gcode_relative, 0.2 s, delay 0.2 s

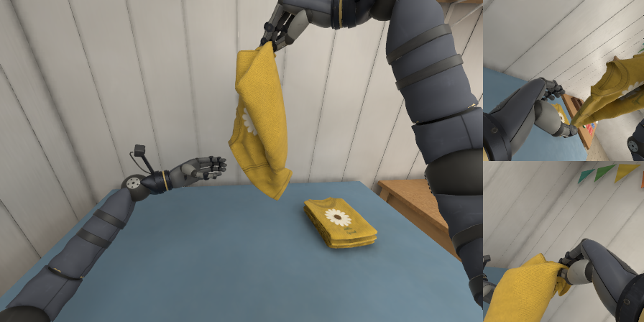R 609 -107 595, 43 55 -71, 44 56 70, 0, tips 16 39 125, 23 54 127, 3 52 127, -13 47 122, -28 49 109. L 620 20 293, -29 -96 6, -96 29 0, 75, tips 15 -2 125, 21 -92 125, 4 -92 126, -12 -92 122, -27 -90 109. Base. Head -5 25. Camera 142 -8 539, 90 -8 -42, -9 -100 0

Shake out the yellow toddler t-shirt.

T1 G91 G1 X1.1 Y-0.5 Z4.6 A0.2 B-0.1 C3.7 S0.0
T2 G91 G1 X-1.0 Y-1.7 Z2.8 A-0.7 B0.1 C-0.8 S74.8
